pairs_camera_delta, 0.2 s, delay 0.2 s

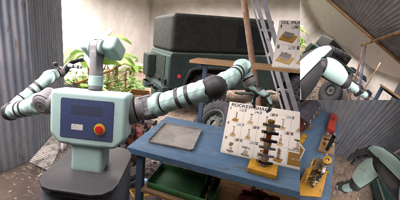R 511 36 1153, 11 93 35, 61 22 -76, 55, tips 12 5 104, 20 73 105, 5 73 105. L -420 -225 1538, 99 -11 4, 10 60 -79, 81, tips 13 10 103, 18 -89 104, 3 -89 105. Base. Camera 633, 5 -96 -26

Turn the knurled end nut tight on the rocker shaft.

R: position x=-27 y=-10 z=-3 rotation rx=+3.1 ry=+0.9 rz=-2.7 grip=-1 thumb thumb_x=+0 thumb_y=+0 thumb_z=+0 index index_x=+0 index_y=-1 index_z=+0 middle middle_x=+0 middle_y=+0 middle_z=+0 | L: position x=+0 y=+1 z=+2 rotation rx=-0.1 ry=+0.0 rz=+0.0 | base forward=+0 left=+0 turn_left=+0.0
